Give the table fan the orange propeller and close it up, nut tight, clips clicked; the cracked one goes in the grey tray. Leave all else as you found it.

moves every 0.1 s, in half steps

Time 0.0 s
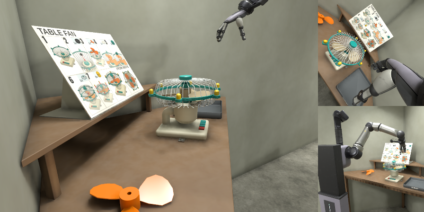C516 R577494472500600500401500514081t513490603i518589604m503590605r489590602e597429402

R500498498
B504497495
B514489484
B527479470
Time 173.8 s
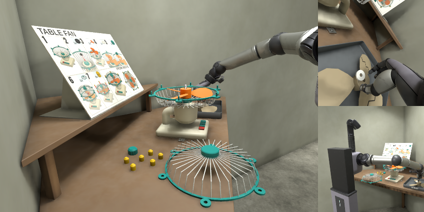C516 R552572513497600500401497512022t512516605i512563605m505536562r492534555e627502465

R498500472
R497504478
R498510486
R499512494
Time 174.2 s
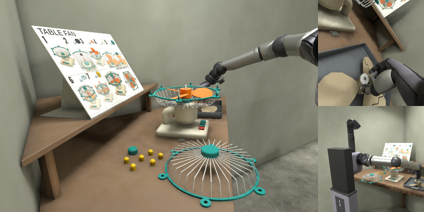C516 R551573510497600500401497512022t512515605i512563605m505536562r492534555e630504465

R499512496
hold
hold
hold
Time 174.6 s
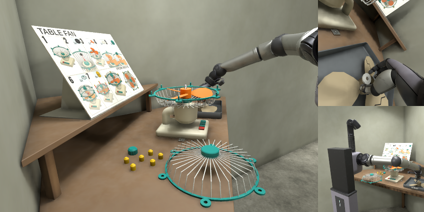C516 R551574509497600500401497512022t512515605i512563605m505536562r492534555e629503465

hold
R502498498t500507500i500494500
hold
Rt500507500i500494500
Rt500502499i500498499
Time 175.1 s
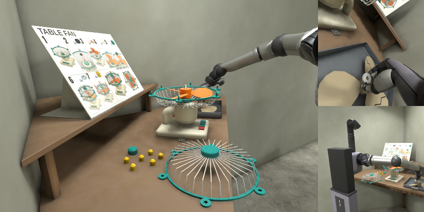C516 R551574509497600500401497512015t512521605i512559606m505536562r492534555e629503465

Rt501505499i501494499m500500499r500500499
Ri501495499m500500498r500500498
Rm500500497r500500497
Rt500505499
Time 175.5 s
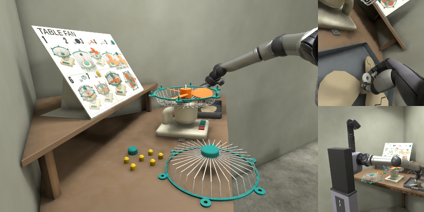C516 R551574509497600500401497512014t513521605i513558605m505536559r492534553e629503465

Rm500500498r500500498
Rr500501498
hold
hold
R500482498
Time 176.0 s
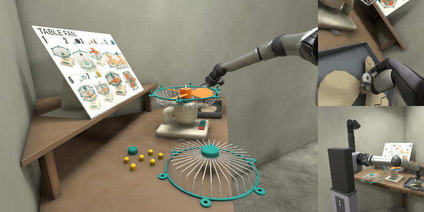C516 R551574509497600500401497512013t512522605i513558605m505536558r492535551e629503465

R499464496
R499432494500498500500
R496406488
R492382477
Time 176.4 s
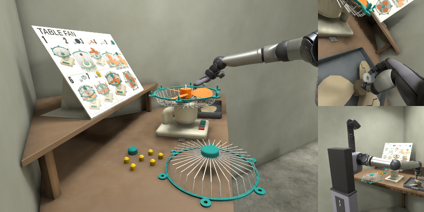C516 R551563508497600500401497511013t512522605i513558605m505536558r492535551e633509464

R486372464502498498500
R479372444
R471380428500496500500
R464390412500496500500t501505499i500495499m500500499
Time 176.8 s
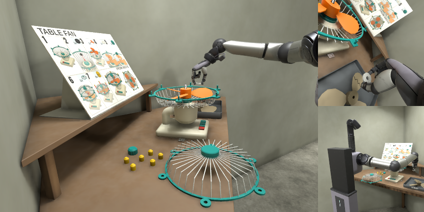C516 R547542499497600500401497510013t512522605i513558605m505536558r492535551e635511463

R459400401500496500500i500494499
R455412392500496500500t501506499m500501498r500500499
R452424386500496500500
R451436380
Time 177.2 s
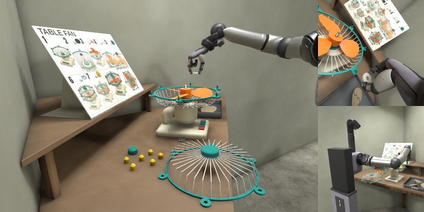C516 R540527481497600501400497508013t513522605i512558605m505537556r492535550e634506464

R448446374498496500500
R446460371498496500500
R446474369498496500500e460438500
R446496371500496502500
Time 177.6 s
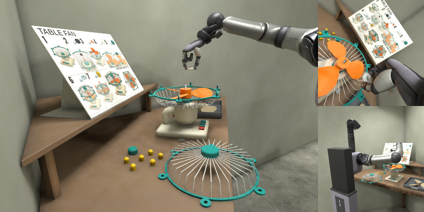C516 R531521460498600500400498506013t513522605i512558605m505537556r492535550e628496465

R449518376500496502500
R461540405498496502500
R475554439498496500500
R490554471
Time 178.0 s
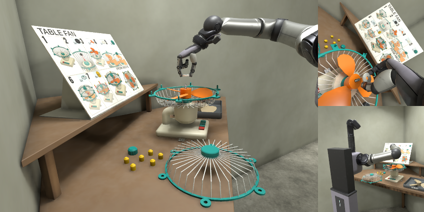C516 R524528445497600500400497504013t513522605i512558605m505537556r492535550e622489464

R496546488t500505499i501495499
R499528496t500504499
Rm500500501
Rr500500501
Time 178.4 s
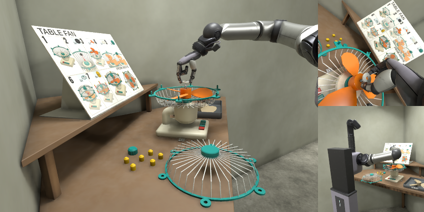C516 R524532444497600500400497504014t512521605i513558605m505537556r492535550e621489464

Ri500496499
hold
hold
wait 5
R500506500
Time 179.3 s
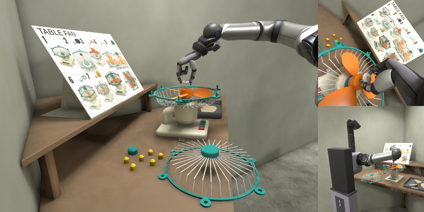C516 R524533444497600500400497504014t512521605i512558605m505537557r492535551e621490464

R500510500
R500514500
R500512498
hold
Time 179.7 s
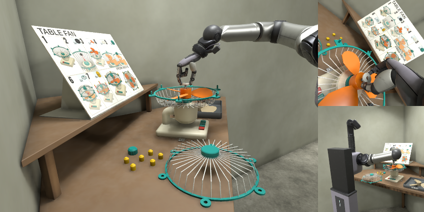C516 R524535445497600500400497504014t512521605i512558605m505537557r492535551e621490464

hold
hold
hold
R500506498
R500512498
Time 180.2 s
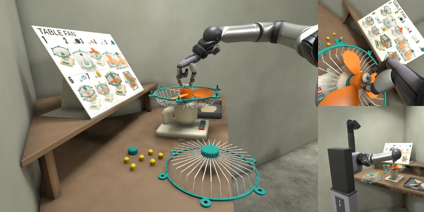C516 R524536445497600500400497503014t512521605i512558605m505537557r492535551e621490464

R502516498
R502514498
hold
R500504498
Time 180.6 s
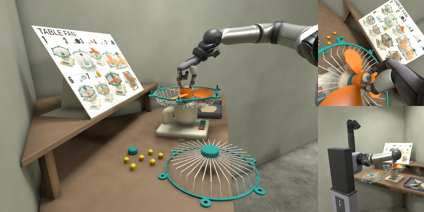C516 R524537445497600500400497504014t512522604i512558605m505537557r492535551e621491465

hold
hold
Rt500503499i501496499
Rt500501500i500499500
Rt500499500i500501500
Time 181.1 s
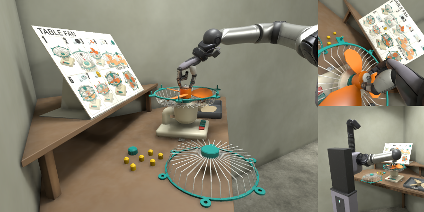C516 R524538445497600500400497504014t512521604i512559605m505537557r492535551e621491465

Rt500498500i500502500
Rt500496500i500503500
Rt500495500i500504500
Rt500492500i500505500m500499502r500499502
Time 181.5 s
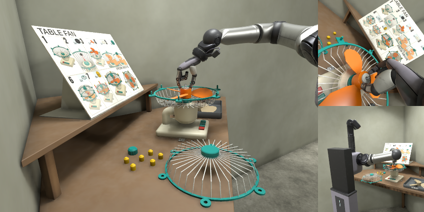C516 R524538445497600500400497504019t512519604i512563605m505537557r492535551e621491465

Rt501491501i500503500m500499504r500499503
R500498498m500500504r500499504
Rt500499500m500500503
Rm500500502
Rt500502500
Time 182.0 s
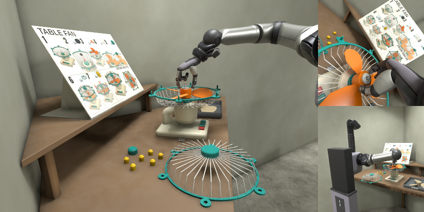C516 R524538445497600500400497504025t513513605i512565605m505536562r492534555e621491465

hold
R500496498
R500494498
R500484498
R500474498
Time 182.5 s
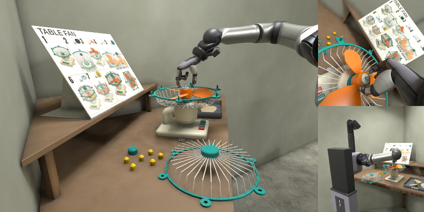C516 R524536445497600500400497504024t513514605i512565605m505536562r492534555e621491465

R500458498
R500448498
R500458498
R502476498
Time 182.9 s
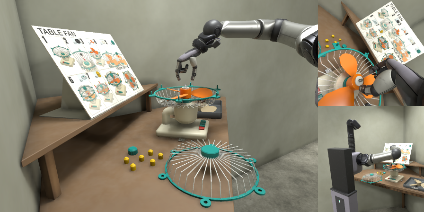C516 R524529445497600500400497504024t513514605i512565605m505536562r492534555e621489464

hold
hold
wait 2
Rt500498501i501504501m500500504
Rt500490501i503512501m499504519
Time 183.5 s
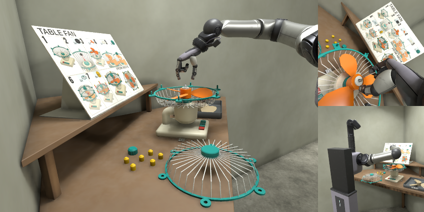C516 R524529445497600500400497504025t513513605i513566606m505536563r492534555e621489464

Rt500482500i504519500m499523536
Rt500480498i505518498m500544537
Rt500485497i505512497m501547522
Rt500492498m501532506
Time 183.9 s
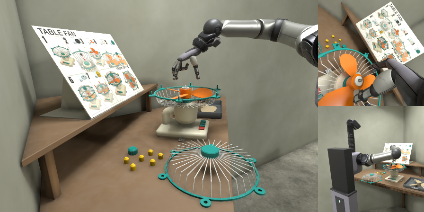C516 R524529445497600500400497504079t513492604i519585606m505581606r492534555e621489464

Rm501515500
hold
Rm500502500
R497494496500502500500t500504501i500498500m500496500
R488476490500510500500t500512501i500490500m500488500
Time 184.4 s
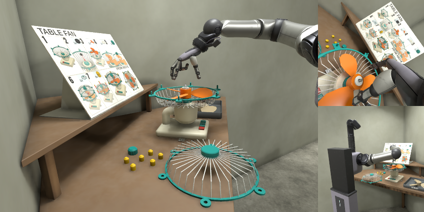C516 R524529445497600500400497504081t513490603i519584606m505589605r492534555e621489464

R477458479500518500500t500514501
R451454459500530500500t500513500m500489500
R426466438500538500500t500510500i501493499m500489500e407416464
R408488425500544498500t500504500i501500500m500497500
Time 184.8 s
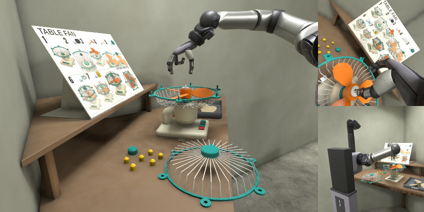C516 R518522440497600500402497518055t513506604i520574606m505574606r492534555e613478461

R399508418500544498500t500506500i500497500m500497500r500501498
R398526416500546500500t500500499i500501500r500500501
R400536416500546500500t500504500i500497500m500497500r500501500
R402546418500546500500t500500501m500497500r500500501e364486407
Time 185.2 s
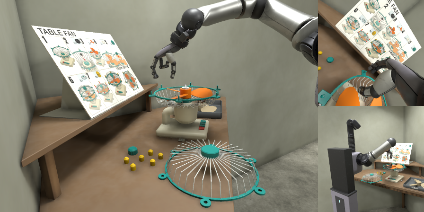C516 R501525426499600500410499544049t513510604i520572606m505571606r492534555e590467448

R405552419500546500500t500503500i500499499m500498499e368508403
R407560423500546500500t500506499i500498499m500497499r500500498
R412566426500546502500t500499500i500498500m500499500r500500501
R416576430500546502500t500497500m500501500
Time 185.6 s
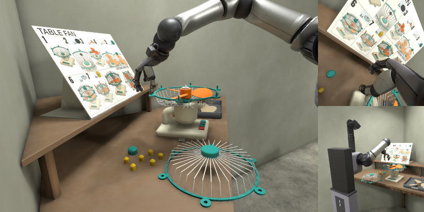C516 R485535413500600500425500566042t513514604i520569605m505568605r492534554e568469430

R426586436500546502500
R442600450500546500500m500501500
R462610465500544500500e438598423
R481620481500532500500
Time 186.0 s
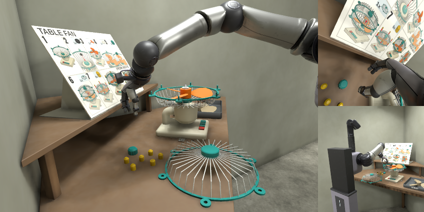C516 R474552404501600500446500584046t513510604i520568605m505569605r492534556e553483413

R493620491500520502500
R500604498
R502582500
R502558500
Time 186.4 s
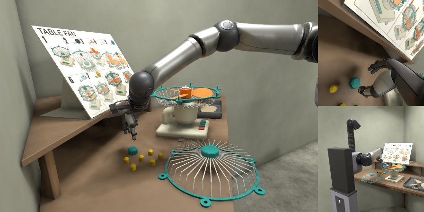C516 R473570403500600500453500588046t513510604i520568605m505569605r492534556e549496408

R502542500
R502524498
hold
hold
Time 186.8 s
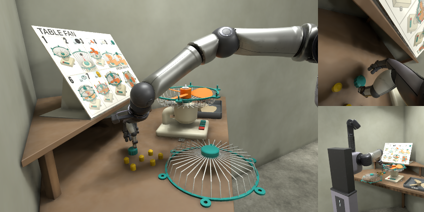C516 R473576403500600500453500588046t513510604i520568605m505569605r492534556e548499407

R502498500
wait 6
R502498500
hold
hold
R503514495
R503530493
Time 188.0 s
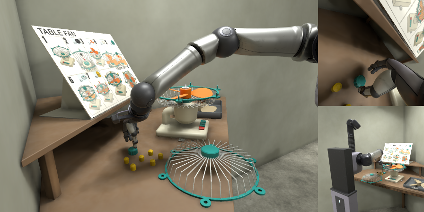C516 R473576403500600500453500588046t513510604i520568605m505569605r492534556e548499407

R505540491
R503534495
R502522498
R502510498
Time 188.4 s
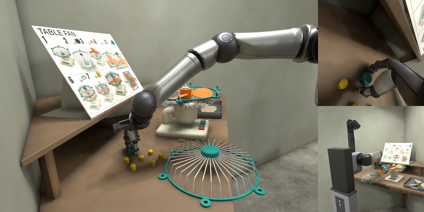C516 R473582402500600500453500588046t513510604i520568605m505569605r492534556e548503405

hold
hold
hold
Rt500509500i500492500m500492500
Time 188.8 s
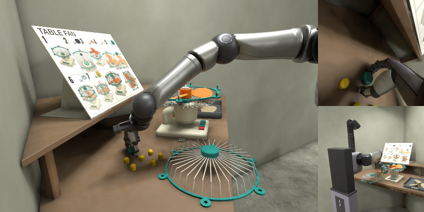C516 R473583402500600500453500588046t513510604i520568605m505569605r492534556e548504405

Rt500512500i500488500m500488500
Rt500512500i500488500m500488500
Rt500502500i500498500m500499500r500500499
Rt501510498i499496499m500497499r500500498
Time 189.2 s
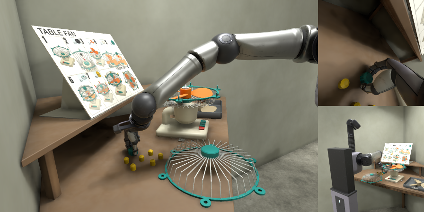C516 R473583402500600500453500588028t513519605i520559606m505560605r492534555e548504405

Rt502520494i498491497m500493497r500500497
Rt502524492i498488496m499489496
Rr500500498
Rt502523492i499486496m500487496r500500498
